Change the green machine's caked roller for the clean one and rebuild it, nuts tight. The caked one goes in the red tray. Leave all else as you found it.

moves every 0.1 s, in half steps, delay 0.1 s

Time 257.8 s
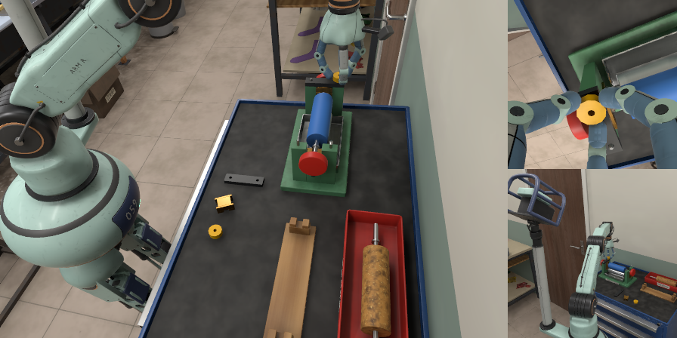C547 R535619420501600500410501457027t500478647i520505646m484515646e450555402

R498472497t500483500i515514500m483506500
R480464482500494500500i511511500m486504500
R460464464500484500500m493501500
R435488443500474500500t500499500
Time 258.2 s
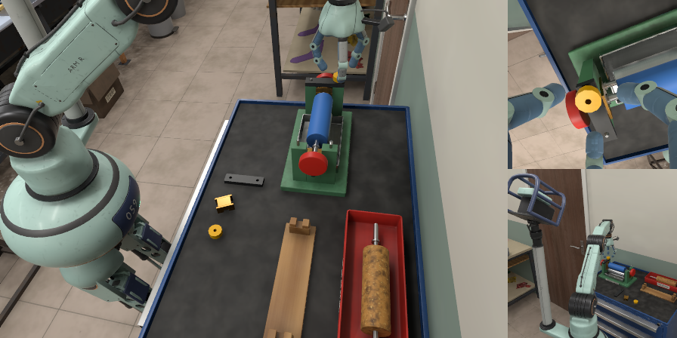C547 R533613417501600500411501454060t500461647i533518646m468520646e446548399

R417520427500468500500
R410534421498466501500
R410536421500466503500
R408538421500464503500
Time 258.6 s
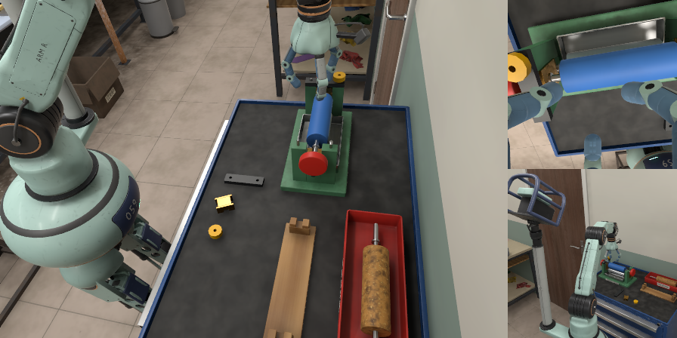C547 R517615404501600500423501437062t500461647i534519646m467520646e433534393

R408538421498464501500
R408538421498464501500
R409538420500464503500
R409538420500464503500
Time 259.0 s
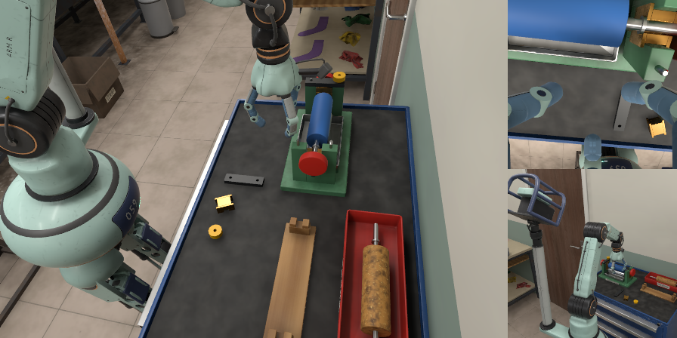C547 R497624386501600500443501418062t500461647i534519646m467520646e419523386

R409538420498464501500
R408536421498464501500
R411536423498466501500
R427544434498472501500
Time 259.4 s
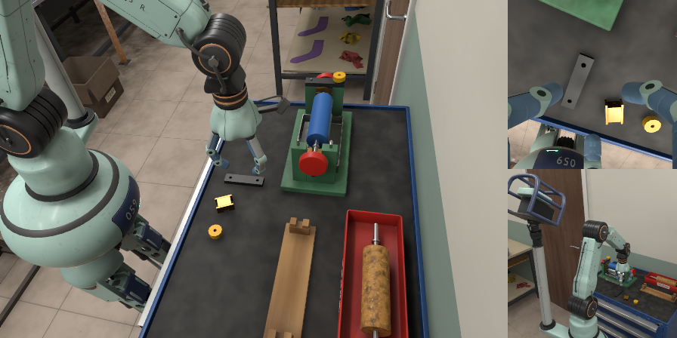C547 R474633367501600500470501405062t500461647i534519646m467520646e406517379

R444550451500478503500
R470546475500488503500
R491534491
R499518498
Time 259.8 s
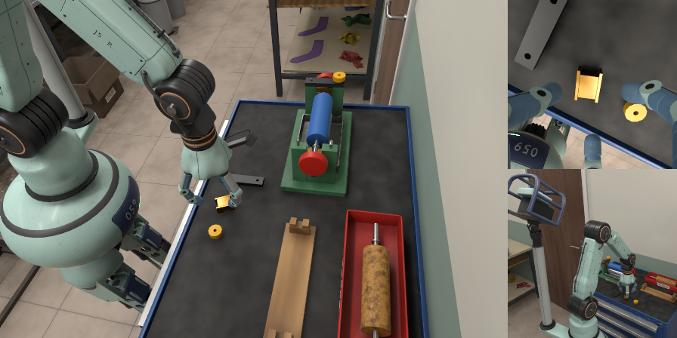C547 R464643358500600501483500402062t500461647i534519646m467520646e408518376

hold
hold
hold
R503498500500490500500
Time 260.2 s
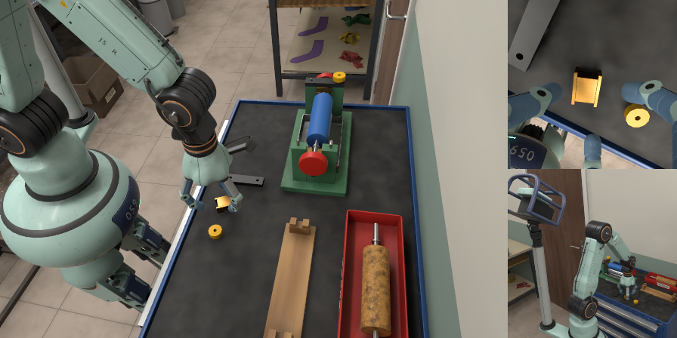C547 R464644358500600500483500402062t500461647i534519646m467520646e409519376

R506498501500478500500
R509500499500464500500
R510502498500454500500
R508502497500460500500
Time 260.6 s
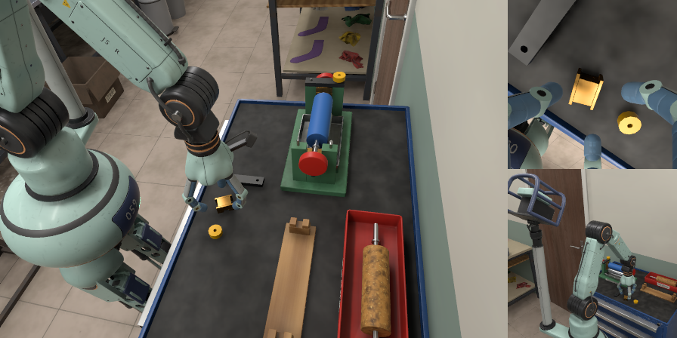C547 R466644358500600500508500400062t500461647i534519646m467520646e410519376

R506500498500472500500
hold
hold
hold
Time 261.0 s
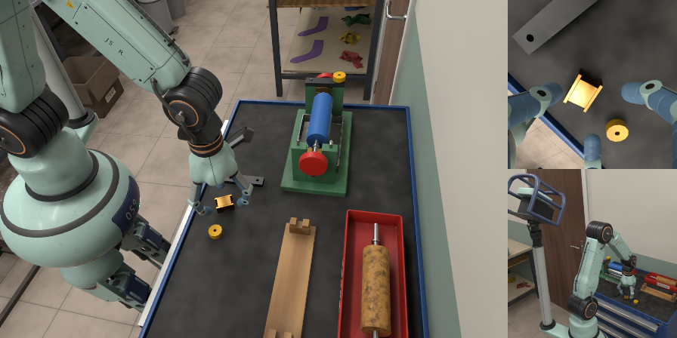C547 R467644357500600500520500402062t500461647i534519646m467520646e410519376

hold
R500502500
hold
R500502500
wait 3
Ri497499501m503498501
hold
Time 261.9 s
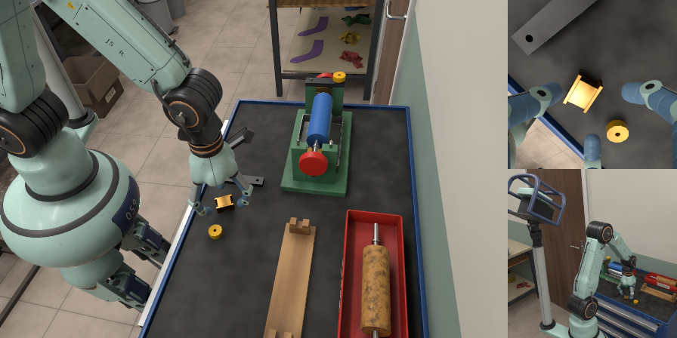C547 R467645357500600500520500402062t500461647i534519646m467520646e411520376

hold
Ri497498501m503498501
Ri497498501m504498501
Ri496498501m504497501
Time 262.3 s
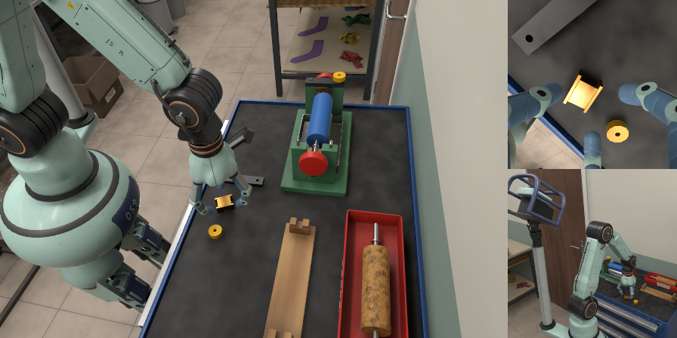C547 R467645357500600500520500402056t500461647i530517648m471517648e411520376

Ri495498500m505497500
Ri495497500m505497499
Ri495497499m506497499
Ri495497499m506497499
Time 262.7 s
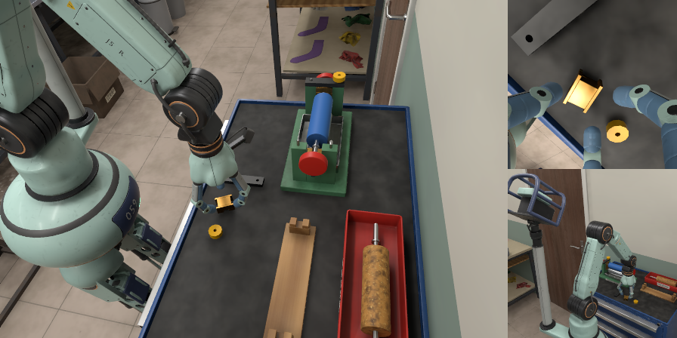C547 R467645357500600500520500402049t500461647i525515648m475514648e411520376

Ri495497499m505497499
Ri495497499m504497499
R500502500
R500510500
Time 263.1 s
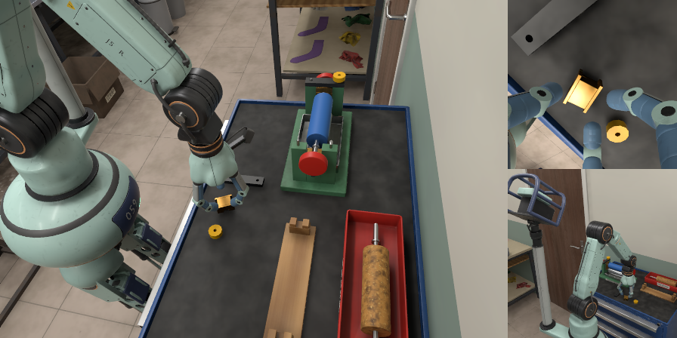C547 R467645357500600500520500402040t500461647i519511647m481511647e411520376

R499520498500498500500
R499524498
R500524500
hold
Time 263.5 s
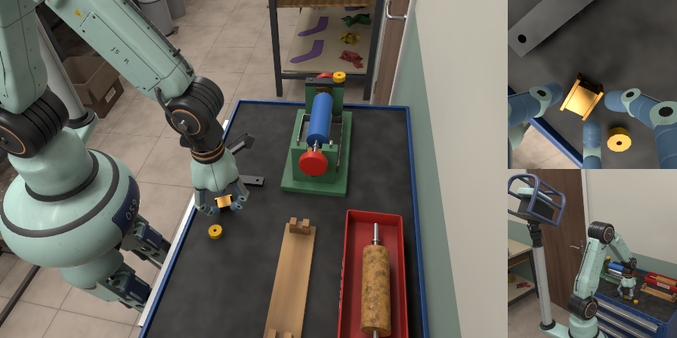C547 R466649357499600500521500402039t500461647i519511647m482510647e413521375

R500504500
R500500500
hold
Rt500507500
Rt500505501
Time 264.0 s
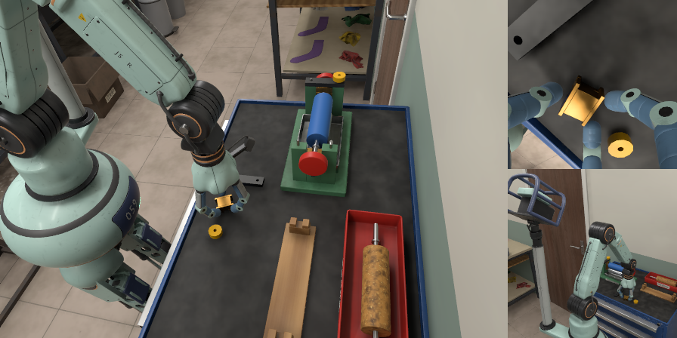C547 R466650357500600500521500402039t500461647i519511647m482510647e414521374

Rt500505501
Rt500506500
Rt500507500
Rt500507499
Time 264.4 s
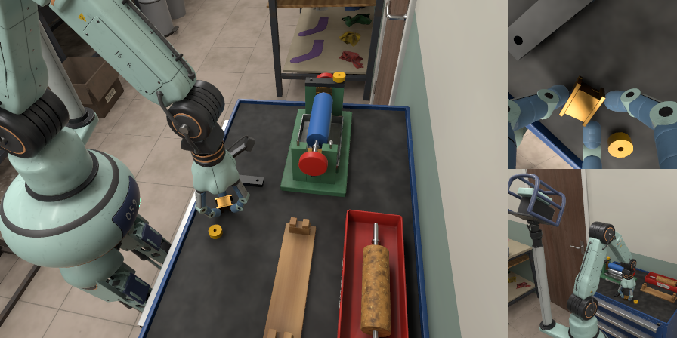C547 R466650357500600500521500402034t500469648i519511647m482511647e414521374

Rt500508499i499499500
Rt500509498i499498500
Rt500509498i499497500
Rt500510497i498495499m500497500
Rt500511497i498493499m500495500
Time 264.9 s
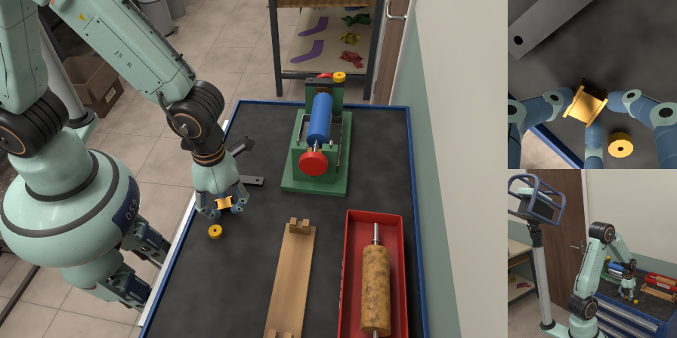C547 R466650357500600500521500402032t500472648i519512647m482513647e414521374

Rt500512496i497492498m501493499
hold
R500500500
R500490500t500506498i500498499m500498499
R500480500t500510497i500496499m500497499
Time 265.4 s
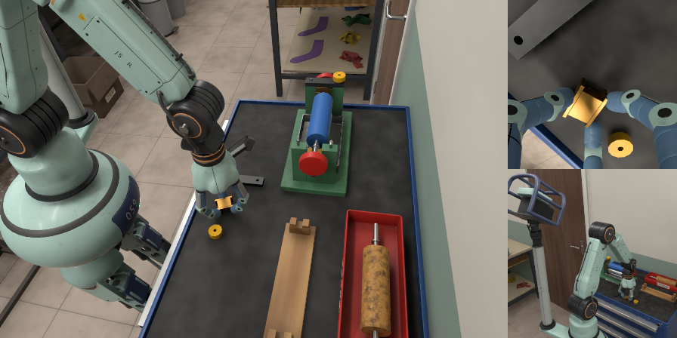C547 R466650357500600500521500402032t500472648i518512647m482512647e414521375

R500474500t500511496m500495498
R500474500t500512496i500496499m501493498
R502484499t500513495
Rm503492498
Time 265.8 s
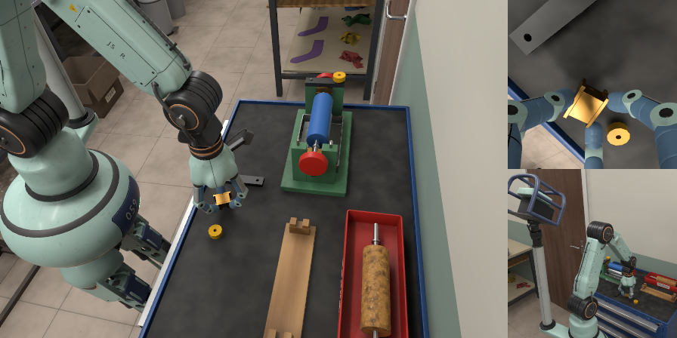C547 R466645357500600500521500402032t500473648i519513647m482513647e410519376

R500500500
hold
R500496500
R500486500
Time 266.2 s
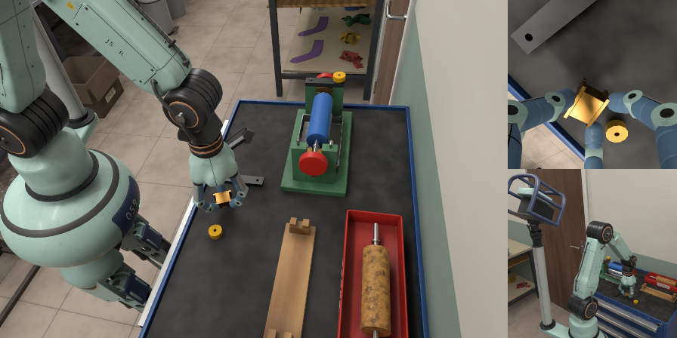C547 R467645357500600500521500402032t500474647i518514647m482513647e411520376

R506470501500502500500
R527452508499508498500
R550438516498512497500
R577432522495518496500
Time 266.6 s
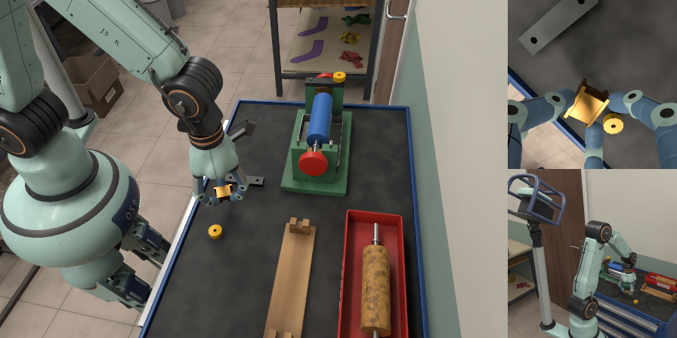C547 R469639358500600500518500402032t500474647i518514647m482513647e408518377

R597432527494524495500
R604436530494526495500
R605434531494526495500
R605434531493526493500
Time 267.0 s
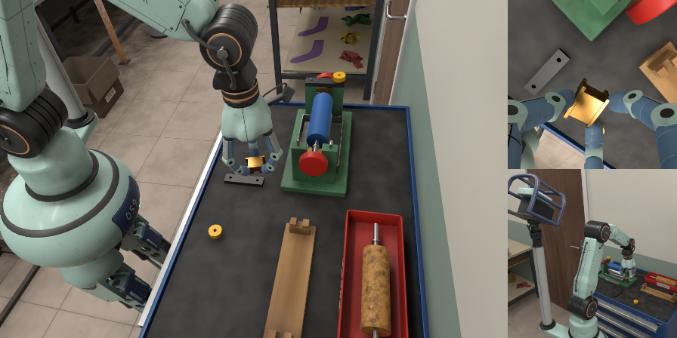C547 R492622364503600494499494400032t500474647i519514647m482513647e415521380

R601444529494524492500
R589478525495520493500
R567518519497516495500
R536534509
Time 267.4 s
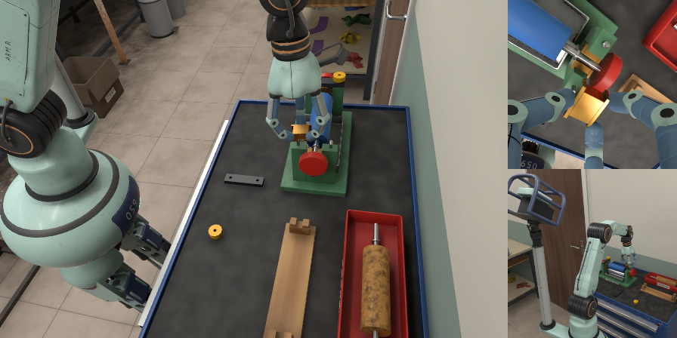C547 R512614370506599489482490402032t500474647i519514647m482513647e427529382

R511532502
R500516500500500497500
R497506500
hold
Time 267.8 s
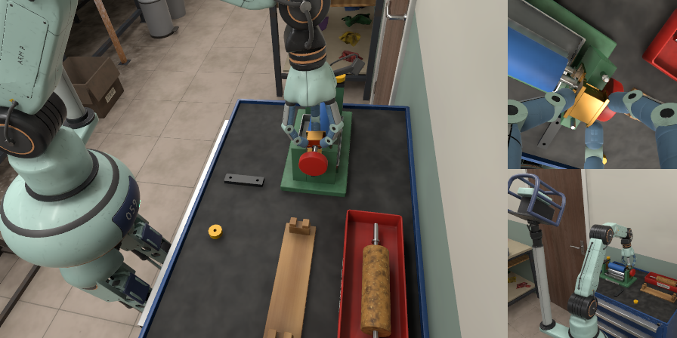C547 R515619371507599488480490403032t500474647i519514647m482513647e429530383

hold
R499502498
R499504498498500501500
R499504498
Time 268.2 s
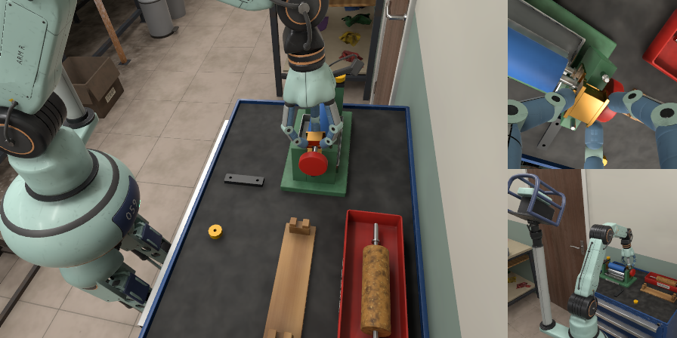C547 R515620370507599488480490403032t500474647i519514647m482513647e429530383

R500504500
R497504500
R496502498
R496500498
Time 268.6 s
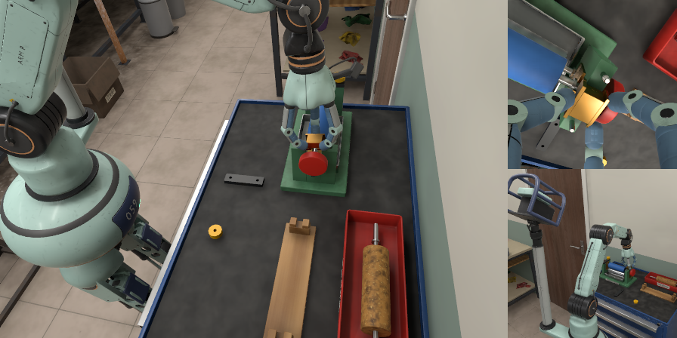C547 R515621370506599488480489403032t500474647i519514647m482513647e429530383

R499502498501500502500
R500504497506500505500
R502506496510502508500
R504504495513502508500
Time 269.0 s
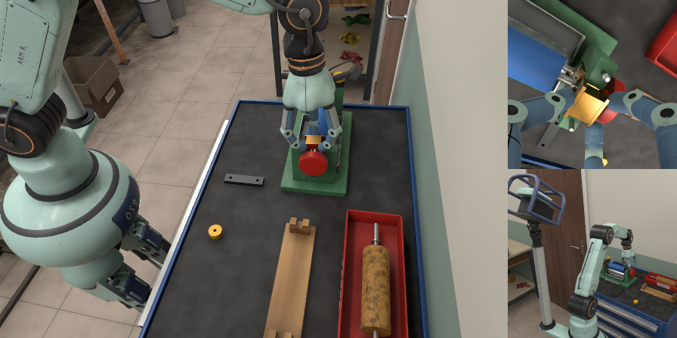C547 R514621370505599490480491402032t500474647i519514647m482513647e430531382

R502502496513502508500
R500500497508500504500
R502500499503500500500
hold
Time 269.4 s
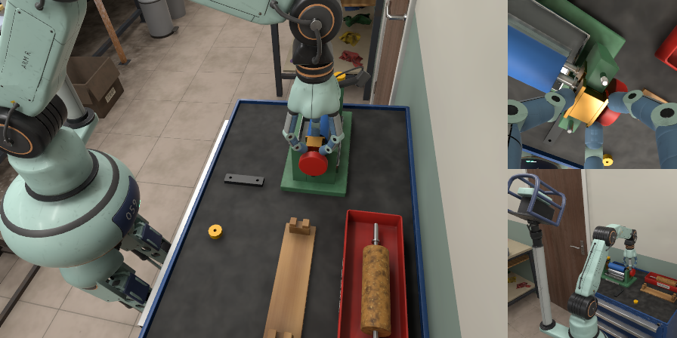C547 R515622369500600498479498402032t500474647i519514647m482513647e433534380

hold
Rt500509497i500496500m503495499
Rt500503499i500499500m501498500
Rt500499500i501501500m499500500
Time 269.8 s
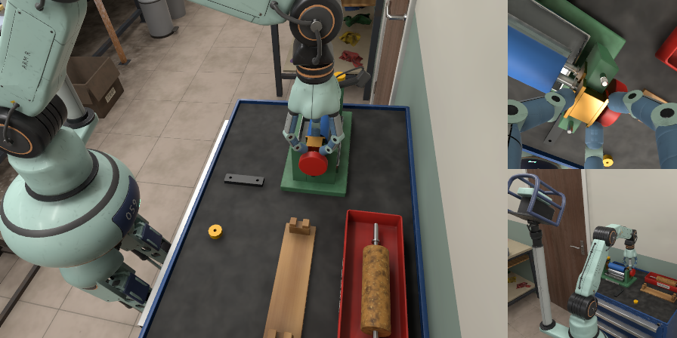C547 R515622369500600498479498402033t500473647i519514647m482513647e433534380

Rt500497500i503502500m497501500
Rt500495500i505502500m495502500
Rt500492499i511504499m489505499
Rt500495499i509502499m491504499
